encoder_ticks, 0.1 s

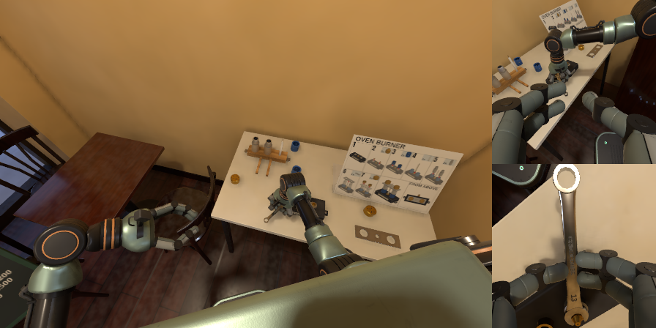R joints 6 3 76 6 -78 -30, 456 -245 57, 7 5 -100, 88 47 8, 7, tips 0 -14 130, 12 10 131, -12 10 131. L joints -15 21 136 77 -84 29, 330 72 401, 11 -88 -47, -99 -7 -11, 18, tips 0 18 145, 12 -17 146, -12 -17 146. Torso joints 930. Base. Head -13 53. Camera 122 -18 884, 59 -14 -80, -23 -97 0
2113,2077,2916,2113,1158,1711,7,0,-14,130,12,10,131,-12,10,131,1881,2288,3601,2928,1089,2382,18,0,18,145,12,-17,146,-12,-17,146,930,0,0,2048,1897,2651

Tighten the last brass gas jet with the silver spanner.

2106,2079,2924,2116,1160,1688,0,0,2,120,12,-3,122,-12,-6,119,1882,2290,3600,2930,1090,2382,18,0,18,145,12,-17,146,-12,-16,146,930,0,0,2048,1898,2653
